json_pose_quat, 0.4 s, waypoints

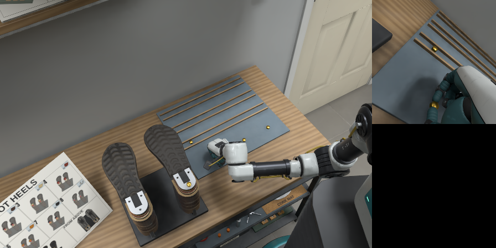R 391 -405 784, 0 -1 -100, 45 -89 1, 2, tips 18 33 106, 18 58 108, 6 44 72, -10 40 63, -21 39 57. Base. Camera 442 268 1956, 4 -59 -81, -100 3 -7
{"arm": {"position": [0.391, -0.405, 0.784], "rotation": [0.004, 0.972, 0.233, 0.001], "gripper": 0.002, "thumb": [0.018, 0.033, 0.106], "index": [0.018, 0.058, 0.108], "middle": [0.006, 0.044, 0.072], "ring": [-0.010, 0.040, 0.063], "little": [-0.021, 0.039, 0.057]}, "base": [0.000, 0.000, 0.000]}

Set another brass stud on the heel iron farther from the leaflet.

{"arm": {"position": [0.391, -0.405, 0.796], "gripper": 0.000, "thumb": [0.018, 0.039, 0.104], "index": [0.019, 0.051, 0.105], "middle": [0.007, 0.044, 0.067], "ring": [-0.010, 0.040, 0.058], "little": [-0.021, 0.039, 0.054]}}
